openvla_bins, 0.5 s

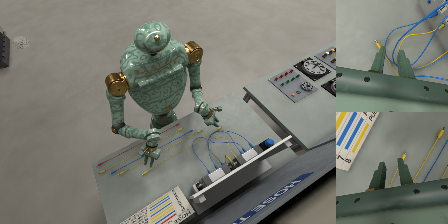R -118 322 959, -18 90 41, -93 -29 24, 26. L 336 79 1063, 65 50 57, -23 85 -48, 26. Base. Camera 1132, -6 -50 -86

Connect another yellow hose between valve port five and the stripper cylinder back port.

112 164 174 132 157 178 59 148 145 183 125 97 75 59 128 128 128
